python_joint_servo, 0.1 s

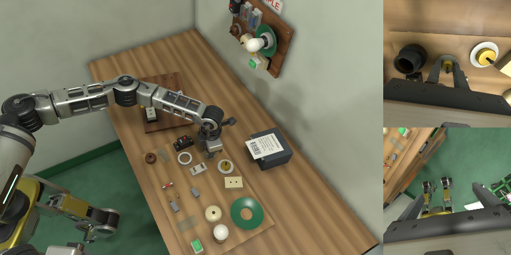R joints 149 45 -117 106 -48 97 -126, 352 -197 331, 0 0 -100, 0 -100 0, 110. L joints 81 33 -85 51 -96 85 39, 586 299 29, 0 0 -100, 37 -93 0, 27. Torso joints 349. Base. Camera 576 -224 933, -6 57 -82, 100 9 -1
right.servo_j([2.597, 0.777, -2.037, 1.847, -0.830, 1.696, -2.196])
right.gripper.move(0.110)
left.servo_j([1.412, 0.575, -1.480, 0.882, -1.674, 1.492, 0.687])
left.gripper.move(0.027)
torso.move(0.349)
base.move(0.000, 0.000, 0.000)

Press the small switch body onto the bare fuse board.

right.servo_j([2.597, 0.776, -2.036, 1.846, -0.829, 1.697, -2.196])
left.servo_j([1.410, 0.576, -1.481, 0.885, -1.675, 1.489, 0.689])
left.gripper.move(0.026)
